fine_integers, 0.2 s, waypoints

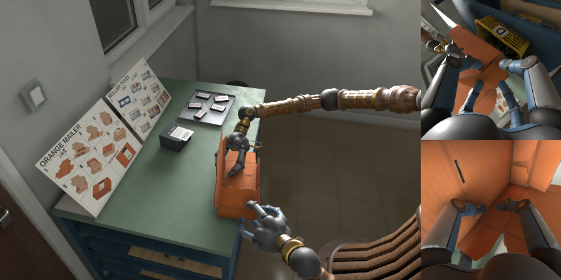R 770 -99 853, 15 84 -52, 73 26 64, 39, tips 0 -27 176, 31 0 179, 0 32 179, -31 2 179. L 626 110 881, 57 -70 -42, -39 23 -89, 59, tips 0 40 179, 40 1 179, 0 -39 179, -39 0 179. Base. Camera 616 713 1783, 20 -72 -67, -97 -25 -2
76974,-9875,85343,-11115,-22693,-13690,3946,0,-2708,17650,3120,-46,17869,-36,3198,17892,-3146,200,17866,62569,10962,88061,-9944,22286,-14980,5929,0,3975,17889,4039,58,17862,13,-3914,17886,-3945,40,17921,0,0,0

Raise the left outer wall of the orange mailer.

76907,-9729,84638,-11534,-22538,-14094,4485,0,-3234,17780,3109,-46,17873,1,3113,17867,-3088,15,17866,64336,11289,87820,-9626,22525,-15114,5962,0,3894,17899,3971,-29,17965,-46,-3944,17844,-3935,47,17925,-4,-9,-8
